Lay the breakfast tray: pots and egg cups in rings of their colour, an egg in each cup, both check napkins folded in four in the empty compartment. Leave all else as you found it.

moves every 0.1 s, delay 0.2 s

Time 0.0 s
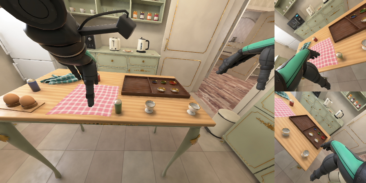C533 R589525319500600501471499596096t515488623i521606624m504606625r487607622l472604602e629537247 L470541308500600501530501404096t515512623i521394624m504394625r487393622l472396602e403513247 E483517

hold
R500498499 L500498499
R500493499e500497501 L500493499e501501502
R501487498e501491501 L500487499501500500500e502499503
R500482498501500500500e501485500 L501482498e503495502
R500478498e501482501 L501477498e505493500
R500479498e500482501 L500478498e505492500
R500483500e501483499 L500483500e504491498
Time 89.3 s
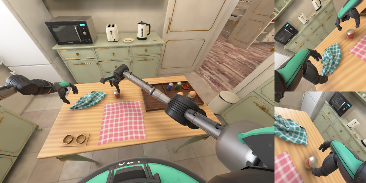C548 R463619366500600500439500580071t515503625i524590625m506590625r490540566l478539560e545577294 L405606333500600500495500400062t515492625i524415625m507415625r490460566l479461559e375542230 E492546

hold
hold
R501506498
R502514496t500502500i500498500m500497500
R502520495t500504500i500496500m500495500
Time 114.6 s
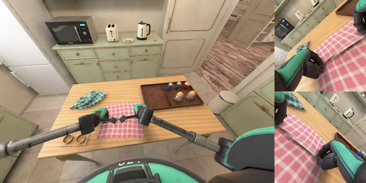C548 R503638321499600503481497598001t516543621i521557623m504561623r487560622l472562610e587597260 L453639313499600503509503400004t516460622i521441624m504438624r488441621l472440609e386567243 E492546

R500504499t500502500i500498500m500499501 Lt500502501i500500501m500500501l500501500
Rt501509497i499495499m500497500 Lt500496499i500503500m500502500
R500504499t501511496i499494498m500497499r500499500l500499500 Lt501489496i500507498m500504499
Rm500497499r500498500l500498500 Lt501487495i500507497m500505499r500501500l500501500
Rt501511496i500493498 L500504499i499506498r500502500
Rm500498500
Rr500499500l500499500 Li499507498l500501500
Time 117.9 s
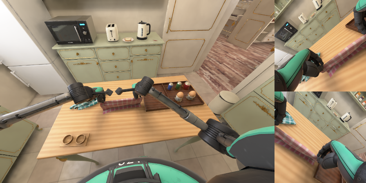C548 R501613336500600503480497598000t515544622i520556625m504556624r488553622l472555610e578592275 L450613328500600504510504401000t516454621i521442625m504445624r488447621l473445609e385558250 E492546

R504526477514501503500 L503526477515500501500
R504525477514501503500 L503525477515500501500e499510481
R504524475514500503500 L503524475514500501500
R504523472514500503500e517499472 L504523473514499501500
R505522470513500502500 L504522471513499502500
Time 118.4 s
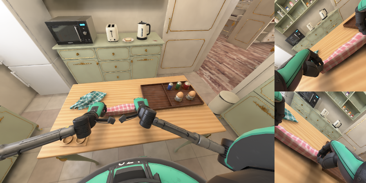C548 R503627325495596528482472594000t515544622i520557625m504556624r488553622l472555610e589596259 L452627317498596528509528404000t516454621i521442625m504445624r488447621l473445609e384564239 E492546

R505520471512500502500 L504519471512500502500
R504516475510500502500t502512495 L503515475510500501500
R503512481508500501500 L502512481508500500500
R501506490504500501500 L501507490
hold
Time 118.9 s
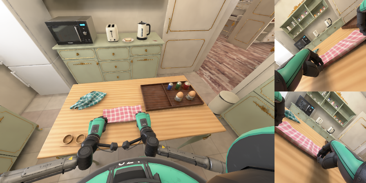C548 R505636312491588547483453586000t515544622i520557625m504556623r488553622l472554610e596596246 L454637304496588547508547412000t516454621i521442625m504445624r488447621l473445609e385571231 E492546

hold
hold
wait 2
Rt502509496i500492497m500499500r500501500l500501500 Lt501492496i499509497m500501499r499499500l500499501
Rt501498500i500500499m500504501r500507500l500506500 Lt500503500i499501499m500495500r499493501l499493501
Rt500486502i500508500m500510501r500514500l500510500 Lt499516502i500493500m500489501r500489500l500488500
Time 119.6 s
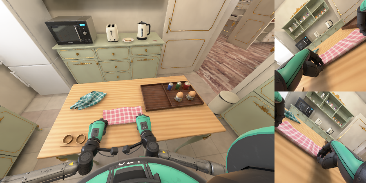C548 R505637310490587548483451585000t515544622i520557625m504556623r488553622l472555610e596596244 L454638303496587549508549413000t516454621i521442625m504445624r488447621l473445609e386572230 E492546

Rt500482503i500512501m500512502r500511500l500513500 Lt499520503i500489500m500488501r501492499l500491500
Rt500484502m500509501r500509500 Lt500517503m500492501r500491500l501493500
Rt500485502l501507500 L500501499500500500500t500514503m500496501l500494500
Rt499485502 Lt500514503
Rt499484502 Lt500516502r500498500
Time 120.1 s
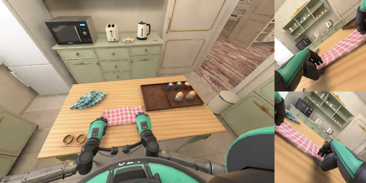C548 R505637311490587549483450585018t516535623i521568626m504568625r487567622l472568610e596596244 L454637303496587549508549413018t515465622i521432625m504433625r488434621l473433610e385572230 E492546

Rt499483503 Lt499517502
Rt499483503 Lt499518503
R501501495t499482503 L501500495t499519503
R502496489t499482503 L502495489t499519503
R502488485t499482502 L502487485t499519502
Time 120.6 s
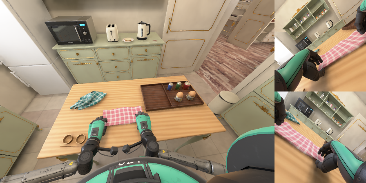C548 R505636311490587549483450585023t516530623i521568626m504569625r487568622l473571610e596595244 L454637303496587549508550414022t515469623i521431625m504432626r487431622l472429609e385572230 E492546

R502478486t499485501 L502478486
R502470493499498499500t500490499i500505500m500505500r500506500l500506500 L500469496499501501500t500502500
R501466502498496498500t500497499i500511500m500511500r500511500l500511500e508493511 L498463509497502501500t501490500
R501470510496492497500t501496499i500516500m500515500r500512500l500515500 L495465523492503500500t501488499
R500479515494488496500t501498500m500512500r500512500l500509500 L491472533487505500500t500490499
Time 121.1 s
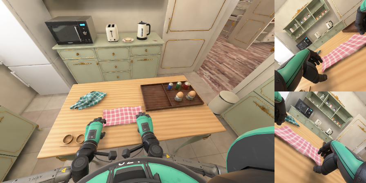C548 R506628305490587548482451585043t514511625i521570626m504570625r487570622l473572610e599594242 L455628298496588548508548413041t514488625i521431625m504432626r487431622l472429609e383568227 E492546

R500487518493485495500l500505499 L488478532484507500500
R500490520492484494500l500502499 L487479523482507500500
R500490521492483494500 L486480518482507500500
R499490522492483494500l500501500 L485482522482507500500e496479512
R500491522492484494500 L482484526483507500500
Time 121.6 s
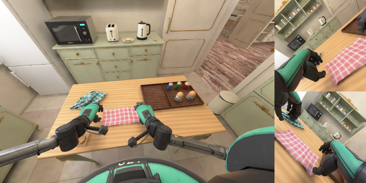C548 R506618313489593535458464583062t515508625i521585626m504585625r487586622l473587609e605585256 L449614311499597525499525403028t515475625i521431625m504432626r487431622l472429609e378554232 E492546

R500492523492484495500 L478485528484506500500
R499491523492484495500 L471487527488504500500
R499491522492484495500 L462489525
R499490521491484495500 L454493522498500499500
R499490521491484495500 L449496519500499499500
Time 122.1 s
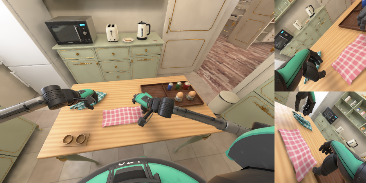C548 R506614323491597521435479573062t515508625i521585626m504585625r487586622l473588609e607577268 L439607322499600501490501401028t515475625i521431625m504432626r487431622l472429609e377548237 E492546

R499491521492484494500 L448498518500498500500
R499492520493484495500 L450499517
R499493517493487496500 L458499514
R500495513495490497500 L469499510501499500500
R500496507497494498500 L481499506
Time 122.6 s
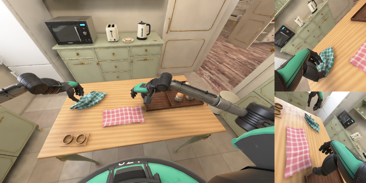C548 R506609335498600504414497551062t515508625i521585626m504585625r487586622l473588609e601570283 L412604333500600498491498400028t515475625i521431625m504432626r487431622l472429609e376544233 E492546

L492499502
hold
hold
R500500500 L500500500
R497502498500498500500t500494500i500507500m500507500r500507500l500503499
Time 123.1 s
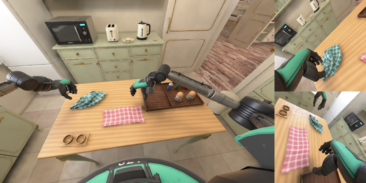C548 R506608337501600500411501545062t515508625i521585626m504585625r487586622l473588609e599569285 L405604335500600499492499400028t515475625i521431625m504432626r487431622l472429609e376544232 E492546

R492505495500495500500t500492500i500509500m500509500r500509500l500505498
R485510489500490500500l500505499
R478515484500486500500
R473518480500483500500
R471520479500481500500l500502499
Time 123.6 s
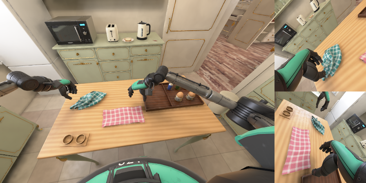C548 R502610335501600500408501538077t515501625i521594626m504593625r487594622l473592608e597570286 L405604335500600499492499400028t515475625i521431625m504432626r487431622l472429609e376544232 E492546

R470520478500480500500e479508508
R470520478500480501500
R472520480500481501500
R476520483500482500500
R482524487500486500500l500499500
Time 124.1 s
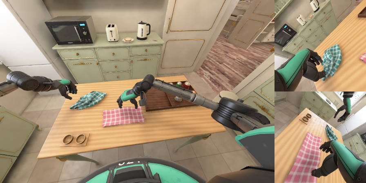C548 R488620324501600500400501506079t515500625i521594626m504594625r487595622l472595607e587575289 L405604335500600499492499400028t515475625i521431625m504432626r487431622l472429609e376544232 E492546

R489530492
R495532495l500499501
R499527497500500501500
R500517499
R500508500l500501500
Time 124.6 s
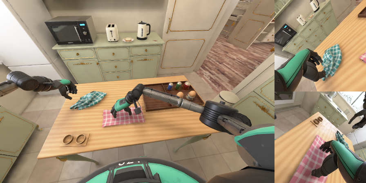C548 R480634319501600500401501487079t515500625i521594626m504594625r487595622l472595607e578580289 L405604335500600499492499400028t515475625i521431625m504432626r487431622l472429609e376544232 E492546

hold
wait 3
R501501500t499500500m500502501
hold
hold
hold
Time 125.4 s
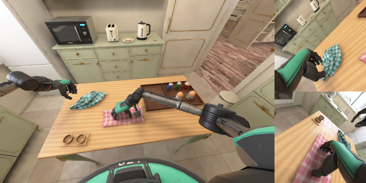C548 R479638318499600500401499487079t515499625i521594626m504594625r487595622l472594607e578582288 L405604335500600499492499400028t515475625i521431625m504432626r487431622l472429609e376544232 E492546

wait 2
R501501497m500502500
R502501491
R503501484m501502500
R504501480t501500500
R503501478t501503500m500499500r500496500l500498501
R503501478t501507501i500497500m500497500
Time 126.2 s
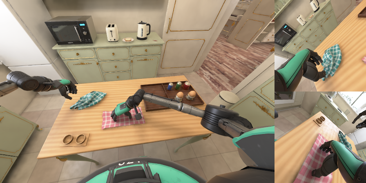C548 R480638313500600501401500487080t514499625i521594626m504596625r487595622l472594607e581582286 L405604335500600499492499400028t515475625i521431625m504432626r487431622l472429609e376544232 E492546

R503501478t500508501r500496500l500498501
R504501478t500505500i500497500m500497500r500497500l500498501
R504501479t501502500i500499500
R503501480t502500500r500498500l500498501
R502501485m500498501r500497500l500497501
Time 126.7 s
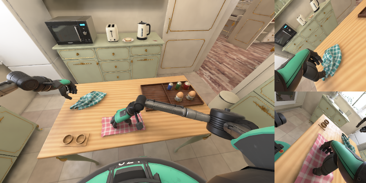C548 R482638303500600501401500487070t514506625i521591626m504592625r487589622l472591609e585583283 L405604335500600499492499400028t515475625i521431625m504432626r487431622l472429609e376544232 E492546

R502501492t501499500
Rt501499500l500499500
hold
Rt500498500
R500501503m501500500
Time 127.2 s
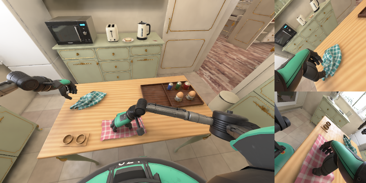C548 R482638299500600501401500487071t515505625i521591626m503591625r487586622l472588609e586584282 L405604335500600499492499400028t515475625i521431625m504432626r487431622l472429609e376544232 E492546

R500502510i500501500
R499501519
R498501525
R497501528
R497501527
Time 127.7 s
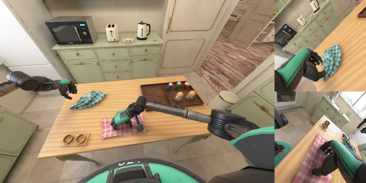C548 R481638305500600500401500487073t515503625i521592626m505591625r487586622l472589609e584583284 L405604335500600499492499400028t515475625i521431625m504432626r487431622l472429609e376544232 E492546

R497501526
R498501523
R499501517
R500501509
hold
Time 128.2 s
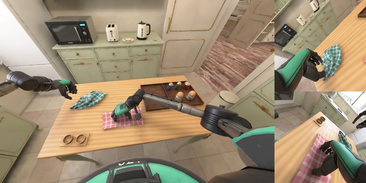C548 R480638316500600500401500487074t515503625i521592626m505591625r487586622l472589609e579582287 L405604335500600499492499400028t515475625i521431625m504432626r487431622l472429609e376544232 E492546

hold
hold
R501492500 L507501496500499500500t500503500i500497501m500497500r500497500l500497500
R501482500500501500500t500502500i500499500m499499500 L516503490500498500500
R503474500500503500500t500508500i500496500m500498500 L528506482499497500500t500503500r500497500
R506474499500505500500t501516499i500492500m500496499 L536507477500496500500i500499500
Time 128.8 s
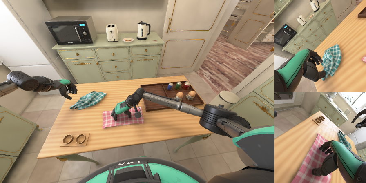C548 R480637317500600500401500487074t515503625i521592626m505591625r487586622l472589609e579582288 L406604335500600499492499400029t515475625i521431625m504431626r487430622l472428609e376544232 E492546

R508481499500511500500t500500499i500498499m500496500r500496500l500495500 L542509473500496500500
R508490498500516500500t500500499i500495499m500491500r500490500l500489500 L544509471500496500500
R509497498500519500500t499503500i500491500m500488501r500488500l500488500 L545510471499495500500
R510498498500519500500t500512500i500487500m500488500r500494500l500496500 L546510472499495500500e503509511
R511500498500519500500t500502500i500498500m499500500 L546510472500495500500
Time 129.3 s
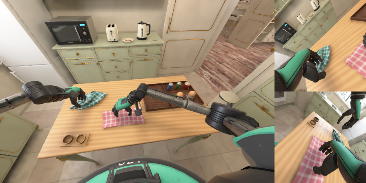C548 R482627317500600501400500501061t515510624i521586625m504586625r487582622l472583609e584580287 L424608323500600499499499400034t515478625i521428626m504429626r487427622l472426609e376545230 E492546

R511500498500519500500t501509499i500496499m500498499r500498499l500498500 L544510472500496500500
R511500497500519500500t499500500i500498500m500497500r500497499l500498500 L540517474499496500500
R511500497500520499500t500504500i500496500r500497500l500497500 L535524478499496500500
R510500498500520499500i500496500m500496500 L524531485500497500500
R511500498500519500500t501507499m500499500 L514535491
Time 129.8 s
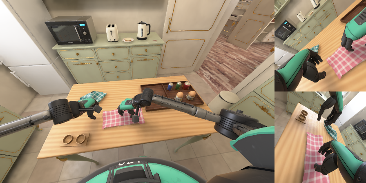C548 R488627316499600501406499535040t515520624i521575625m504576625r488574621l472576609e591582281 L446614309500600499507499400034t515478625i521428626m504429626r487427622l472426609e378552237 E492546

R511500498500519500500t500501500i500499500m500499500 L505532496
R511499498500519500500t500503500i500499500m500499500 L502524498
R510499497500519500500t500508498i500495499m500496499 L500513500
R510500497500519499500t500499500i500500501m500499500e500505492 L500505500
R509501498500519499500i500501501
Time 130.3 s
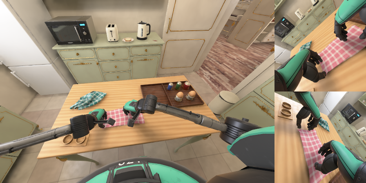C548 R493626315499600500424499565034t515523624i521572625m504572625r488572622l472575609e594585274 L454630305500600499510499400034t515478625i521428626m504429626r487427622l472426609e383562240 E492546

R509500498500519499500m500502501
R508501498500519500500t500497501
R508500498500519500500
R508501498500519499500
R507501498499519499500
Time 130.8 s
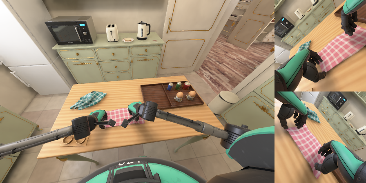C548 R498627313499600500450499586034t515522624i521571626m504572626r488572622l472575609e593589269 L454631305500600499509499400034t515478625i521428626m504429626r487427622l472426609e383563240 E492546

R506501498500519499500
R506502498500517500500
R509506498500510500500
R511510498
R509508498
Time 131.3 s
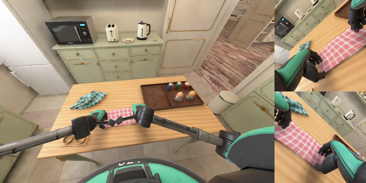C548 R502627312500600500481500598035t515522625i521571626m504572626r488572622l472575609e589593265 L454631305500600499509499400034t515478625i521428626m504429626r487427622l472426609e383563240 E492546

hold
hold
hold
hold
R500508500e501500501 L501508499
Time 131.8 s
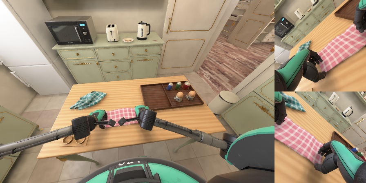C548 R505630312500600500484500599035t515522625i521571626m504572626r488572622l472575609e591593263 L454631305500600499509499400034t515478625i521428626m504429626r487427622l472426609e383563240 E492546

R501516499501501500500e502500498 L501515498
R502520498 L501520496501500500500
R501517497501500500500 L501518497
R501511498 L501512497
R500504499
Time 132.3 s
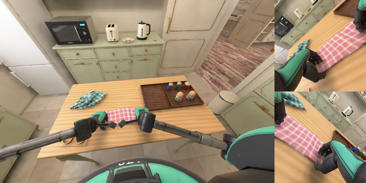C548 R505635311500600501484499599035t515522625i521571626m504572626r488572622l472575609e592593262 L454636304500600500509500400034t515478625i521428626m504429626r487427622l472426609e384565240 E492546

L500504499m500498500
L500504499
hold
R500502500 L500503499m501499501
hold
R500503500 Lt501500500i501499500
Ri500501500 L500502499
hold
L500503499i500499500m500499501
